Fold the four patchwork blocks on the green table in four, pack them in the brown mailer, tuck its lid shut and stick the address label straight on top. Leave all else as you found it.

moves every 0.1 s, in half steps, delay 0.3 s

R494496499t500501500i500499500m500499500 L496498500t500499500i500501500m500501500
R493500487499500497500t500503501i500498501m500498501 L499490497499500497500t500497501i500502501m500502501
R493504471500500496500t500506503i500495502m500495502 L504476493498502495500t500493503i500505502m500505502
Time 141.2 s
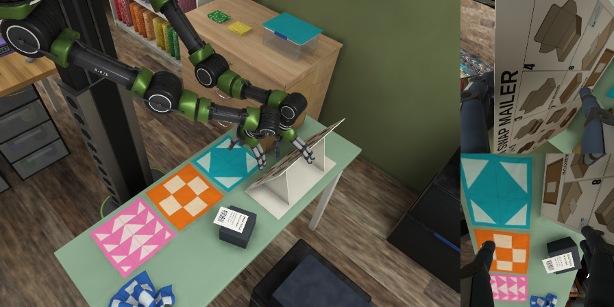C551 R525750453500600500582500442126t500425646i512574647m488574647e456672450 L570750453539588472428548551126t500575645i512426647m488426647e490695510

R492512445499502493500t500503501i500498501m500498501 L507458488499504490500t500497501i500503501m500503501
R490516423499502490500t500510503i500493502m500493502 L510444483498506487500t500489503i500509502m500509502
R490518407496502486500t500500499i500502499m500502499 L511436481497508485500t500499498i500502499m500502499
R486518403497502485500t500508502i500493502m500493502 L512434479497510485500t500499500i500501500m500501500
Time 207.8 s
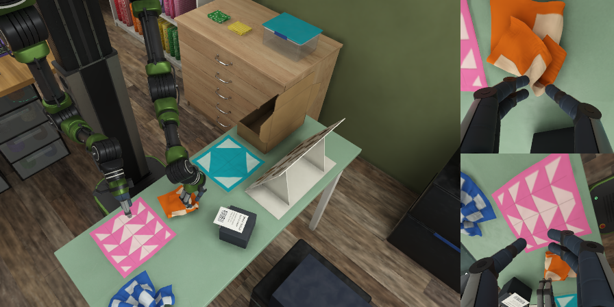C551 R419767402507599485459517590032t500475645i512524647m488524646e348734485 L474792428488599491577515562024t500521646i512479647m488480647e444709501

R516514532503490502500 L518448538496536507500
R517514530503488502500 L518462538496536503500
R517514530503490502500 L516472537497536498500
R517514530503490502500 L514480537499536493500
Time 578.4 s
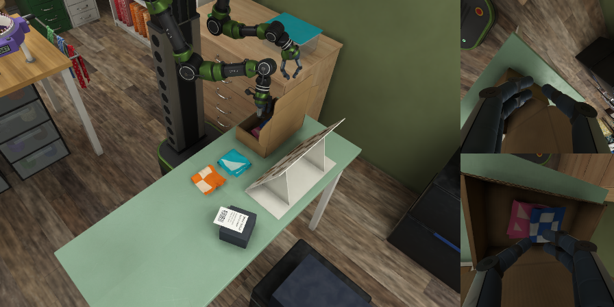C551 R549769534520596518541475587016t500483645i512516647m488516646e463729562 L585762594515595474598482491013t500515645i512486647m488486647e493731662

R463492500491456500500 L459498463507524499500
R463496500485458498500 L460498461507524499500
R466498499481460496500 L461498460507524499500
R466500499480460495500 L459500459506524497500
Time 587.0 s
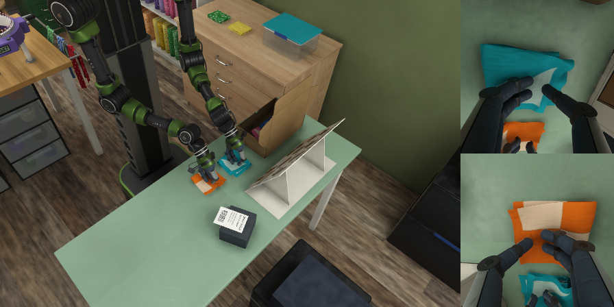C551 R490800460515598490431517570012t500485645i512514646m488514647e391733512 L518800485511598485574482435013t500515645i512486647m488486647e463733582

R499506502
R498506503 L498500503
R493506508i500501501 L491502509
R484504516i500502501m500501500 L484502516
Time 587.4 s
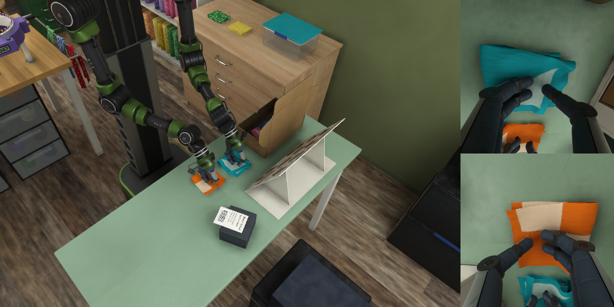C551 R489801460515598490431517570012t500485645i512513646m488514647e391733512 L518801485511598485574482435013t500515645i512486647m488486647e463733582

R474504527 L471502527500502500500
R463502537i500504502m500503501 L463502537500504500500
R458504543i500505502 L457502545
R454504545i500506502m500504501 L455502548500504500500
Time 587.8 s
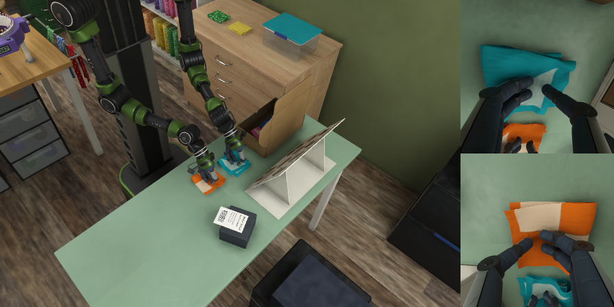C551 R489802460515598490431518570010t500485645i512511646m488512646e390733512 L517801486511598485574482435013t500515645i512486646m488486647e463733583

R454504545i500506502 L453502547500504500500
R454506545i500506502 L454502545
R454506545i500507502m500503501 L455502544500504500500i500498501
R454506545i500507503 L454504545502504501500
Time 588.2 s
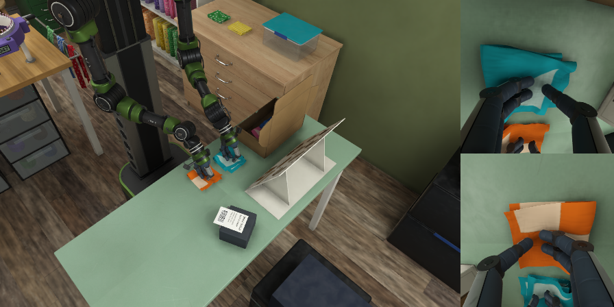C551 R484802466515598490431518570010t500485645i512511646m488513646e384734515 L511801492510598485573482434012t500515645i512487646m488486646e459734590

R453506547i500508503m500504502 L454504545
R453506547 L456502546500504500500i500496502
R455506544i500509503 L457502545500504500500
R457506540 L459504541i500495502
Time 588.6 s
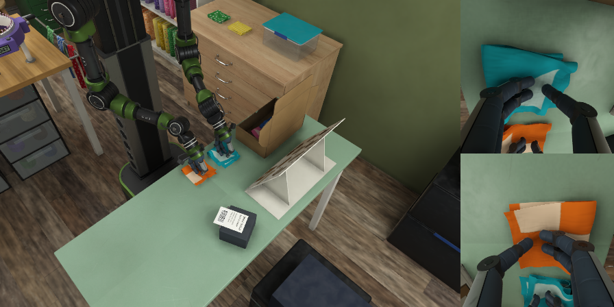C551 R477802472515598490431518570011t500485645i512512645m488513646e376734518 L504802499510598485571482432011t500515645i512488646m488487646e456734599

R463506534m500504502 L465504533
R471506527i500509504 L474504527500502500500i500494502m500497501
R480506519i500509504 L483504518
Ri500510504m500505502 Li500493502
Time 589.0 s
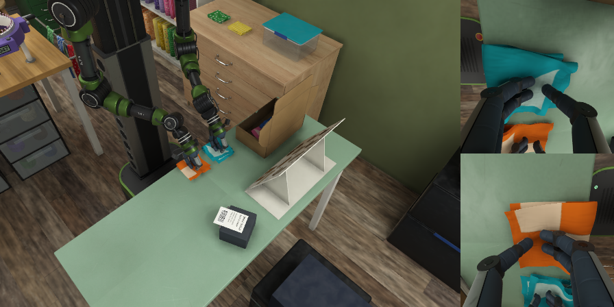C551 R471802479515598490431518570011t500485645i512512646m488513646e368734520 L497802506510598485570482431011t500515645i512488646m488487646e453733607

hold
Li500493503m500497501
Ri500510503m500504501 Li500493503
Li500492503m500496501
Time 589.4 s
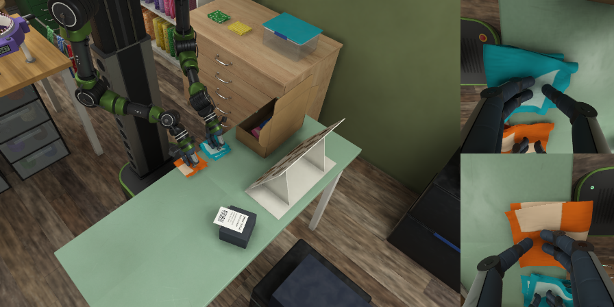C551 R467801482515598490431518570012t500485645i512513647m488514647e365733520 L494802509510598485569482430011t500515645i512488646m488487646e453733611

R495498502t500499501i500512503m500506501 L499494502t500501500i500490503m500495501
R495482502 L499476502m500495501
R496462503t500496500i500515502m500508500 L499458502t500503500i500487502m500493501
R496446503497500498500t500497500m500503500 L496442503497500498500i500492501m500498500
R491440511495498493500t500495500i500502499m500501499 L491438509491502495500t500505500i500499499m500498500
R481446522489498487500t500497500i500495498m500499499 L479444521485502489500i500503498
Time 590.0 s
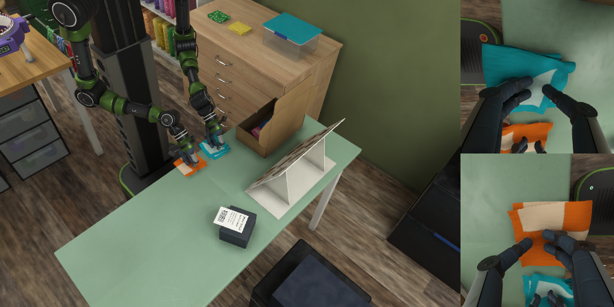C551 R467801482515598490431518570017t500484646i512518648m488518648e364733520 L494801509510598485569482430016t500516645i512483648m488483647e453733611

R469456535486498481500t500496500i500495498m500501499 L467456534480502487500t500505500i500502498m500497499
R459464546483498477500t500497500 L455466544477502485500t500503500
R452474553484498475500t500495500i500501499m500504500 L450476548475502484500t500504500i500497500m500496500
R450484552483498477500 L450484548475502484500
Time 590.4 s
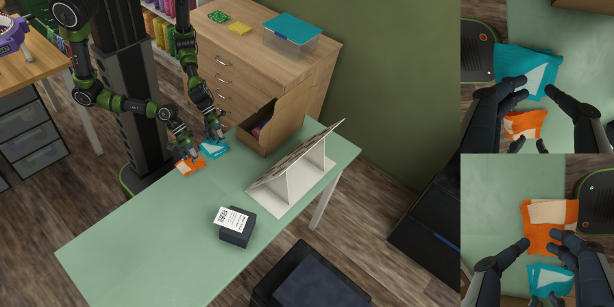C551 R466792483518598488431521570026t500480646i512525648m488520647e360732521 L493792510512598482569479430025t500521646i512477648m488480647e452732616

R454494550481498476500t500496500i500504500m500504500 L453494547474502481500t500504500i500496500m500496500
R456504546477498476500m500503500 L455504544473502478500
R458514543474498472500t500496500i500504500m500504500 L458514543472500475500t500504500i500496500m500496500
R459520541473498471500 L460520539472500473500
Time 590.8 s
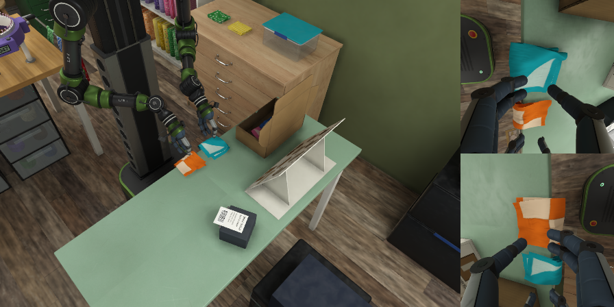C551 R459787491530593479434536566032t500475646i512523646m488523647e346728519 L486787517520593469566464434031t500525646i512477647m488477647e453727630

R463524537473498471500t500496500i500504500m500504500 L464522535472500473500t500504500i500496500m500496500
R471526532473500471500 L470524529470502472500
R477528524473500471500t500497500i500504500m500503500 L477528521469502474500t500503500i500496500m500496500
R487532516473500471500 L483532514471502474500
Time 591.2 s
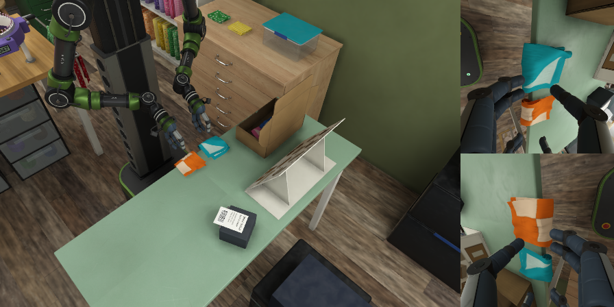C551 R452789498542585468440553560040t500471646i512527647m488527647e339725507 L479789524532585457560447440039t500529646i512473647m488473647e465723639

R492534510472500473500t500498500m500503500 L490534506471500474500t500502500m500497500
R497538505472500473500 L495538504472500473500
R498542503473500474500t500498500i500502500m500503500 L497542501472500473500t500502500i500498500m500498500
R500546500473500474500 L500544500473500474500
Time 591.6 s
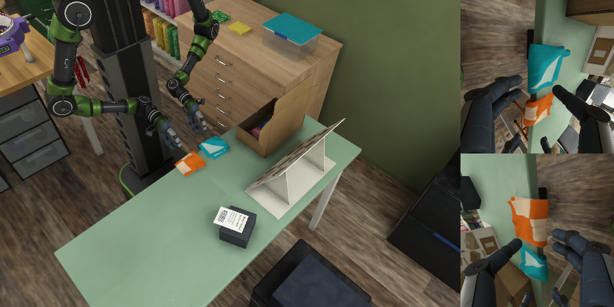C551 R449793502555571456450570551046t500468646i512531647m488531647e344725496 L476793528543571444550430449046t500532646i512469647m488469647e480723633

R501544498473500474500m500501500 L501542498473500474500
R502540497475500475500 L504540497475500475500
R506532494478500478500 L506532494478500478500
R508526493482500483500 L507526492483500481500
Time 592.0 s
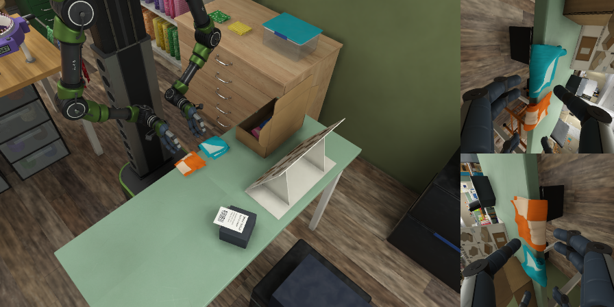C551 R449799502564555446461584539050t500466646i512533647m488533647e354729497 L475799528552554434538416461050t500534646i512467647m488467647e480727622

R508518493488500489500 L507518492489500487500
hold
hold
R500500500498500499500
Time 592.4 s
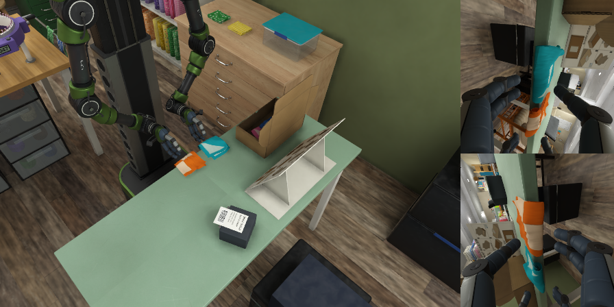C551 R450805501570539440473592527051t500466646i512533646m488534647e364732505 L476804527558538428527408473051t500534646i512467647m488467647e473731613

hold
hold
hold
R505504496500498500500t500498500i500502500m500502500 L506500494498502499500t500502500i500498500m500498500
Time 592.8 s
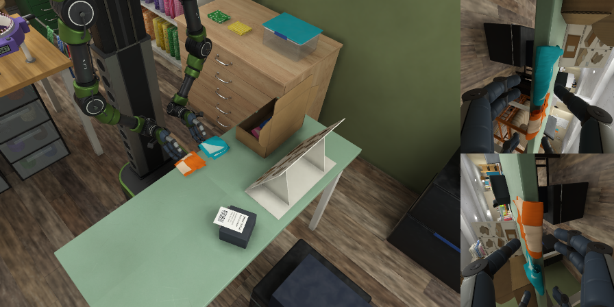C551 R450806500571535439475594525051t500466646i512533646m488534647e367733507 L477805526559534427524406475051t500534646i512467647m488467647e470732610

R510508490499496497500t500496500i500504500m500504500 L511500488497502498500t500504500i500496500m500496500
R518510480498494495500 L520502481495504497500
R524510474497494494500 L525502475494506499500t500503500i500497500m500497500
R530508466 L532502467
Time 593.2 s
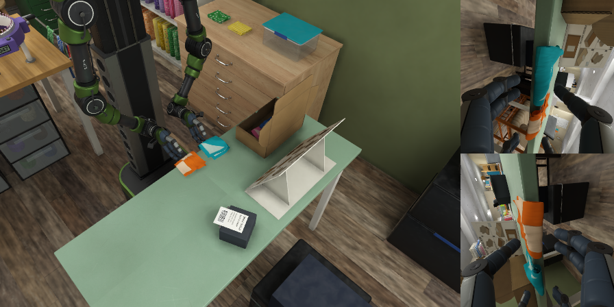C551 R451806500572534439475594524053t500465646i512534646m488534647e367733508 L477805526559534427524406475052t500535646i512466647m488466647e470732610

R536506465 L536502465
R531502469 L531500469
R523498476t500501500 L523500479t500497500i500503500m500503500
R512490486t500504499i500497500m500497500 L513494489t500496500
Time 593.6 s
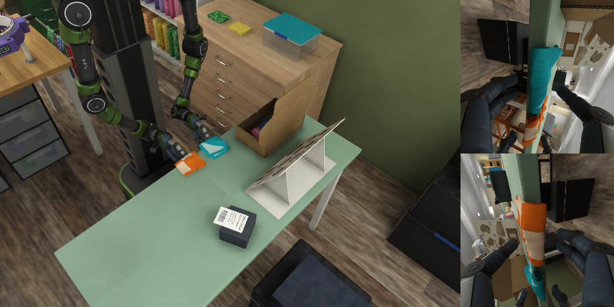C551 R455807496574531441477595522058t500462646i512537646m488537647e369733511 L482806521557532424522405477059t500538646i512463647m488463647e466732610

R506482494t500503500 L505490496t500497500i500503500m500503500
R500480500i500498500 L500488500t500498500
R498482503t500506499i500495499m500495499 L496490503t500494499i500505499m500504499
R496488503t500505500i500495500m500495500 L496492503
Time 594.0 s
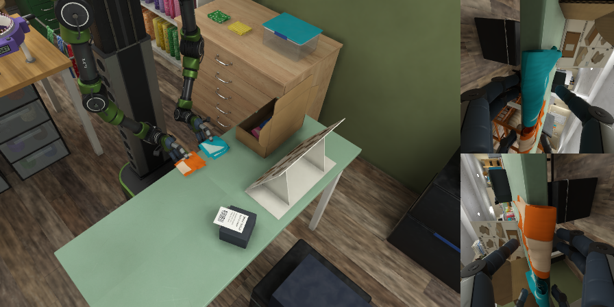C551 R459807492574532441477595522055t500464645i512536646m488536647e370734514 L485805518557531424522405478054t500536646i512465647m488465647e462733610

R496492503t500505500m500495500 L496494503t500495499i500506499m500505499
Rt500504501i500496501m500496501 Lt500495499i500506500m500505500
R496496503t500504500i500496500m500495500 L496494503t500495499i500508499m500505500
Rt500504500i500495500m500495500 Lt500494499i500509499m500505500
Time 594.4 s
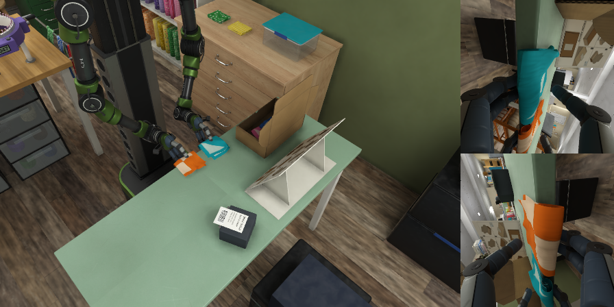C551 R458804492574531441477595522045t500469645i512531646m488531646e366733513 L485804518557532424523405477046t500531645i512467646m488468646e462732612

R495498504t500505500i500495500m500495500 L496496503i500510499m500505500
Ri500495500m500495500 L495496504t500494499i500513498m500505499
R495500504t500505500i500495500m500495500 L495498504t500497500i500512498
R495500504t500504500i500495500m500495500 L495500504t500497500i500512498m500503500
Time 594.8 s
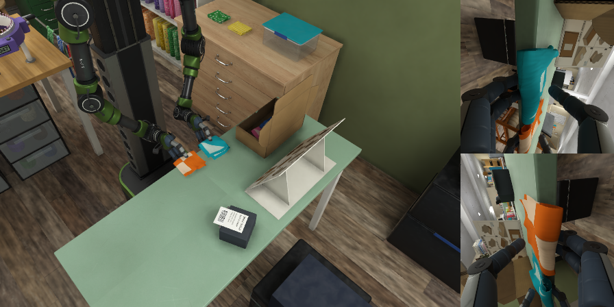C551 R458804493574531441477595522036t500474645i512527647m488526647e365733512 L485804518557532424523405477038t500525644i512466647m488474646e463732612

R495502504t500505500i500495500m500495500 Lt500497500i500507499m500503500
R495504504t500504500i500495500m500495500 L496504503t500494499i500507499m500505500
R495506504t500502499i500498499m500498499 L495506504t500497500i500504500
R495506504t500506498i500495499m500495499 L495506504t500500502i500501501m500502501
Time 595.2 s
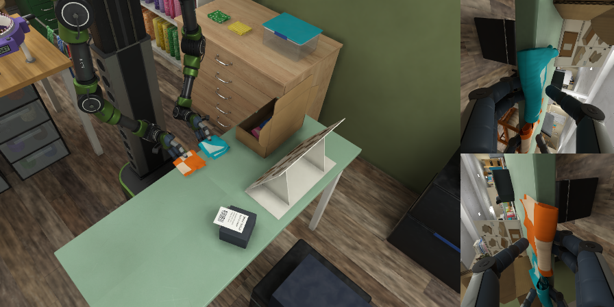C551 R457804493575531441478595522025t500479645i512521647m488520647e365733512 L484803519557531424522405478026t500521643i512478645m488478645e463732612

R496506503t500504500i500495500m500496500 L495506504t500501503i500501502m500501502
R498506503i500496501 L498506503t500499502i500502501m500502501
Rt500499500i500501500m500501500 L498506503t500497501i500504501m500504501
R499502502t500505499i500496499m500496499 Lt500496500i500505500m500505500
